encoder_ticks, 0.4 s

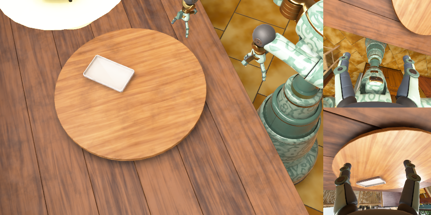R joints 99 90 -109 90 93 -56 -99, 366 -463 923, 34 4 -94, -12 99 0, 83, tips 0 -50 96, 0 49 97. L joints 130 17 -94 88 -56 98 -18, 358 -7 1184, 0 0 -100, 0 -100 0, 83, tips 0 50 96, 0 -49 97. Torso joints 390. Camera 973 507 2318, -21 -43 -88, -86 51 -4
3177,3075,803,3066,3109,1410,925,83,0,-50,96,0,49,97,3524,2242,974,3045,1410,3158,1838,83,0,50,96,0,-49,97,390

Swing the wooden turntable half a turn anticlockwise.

done
